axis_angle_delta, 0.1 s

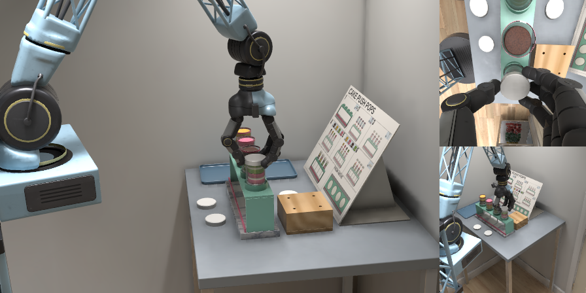R 583 22 201, 0 0 -100, 96 -27 1, 49, tips 0 -33 175, 30 24 176, 0 39 178, -30 23 176. Base. Camera -34 -1367 761, 34 88 -33, 93 -37 -4

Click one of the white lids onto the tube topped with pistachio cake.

position: -0.1 -0.1 0.5; rotation: -0.03 1.00 0.04 0.5; gripper: 3.4; thumb: 0.0 2.3 -0.7; index: 0.0 -0.7 -0.1; middle: 0.0 -2.1 -0.4; ring: 0.0 -0.3 -0.1
base: 0.0 0.0 0.0
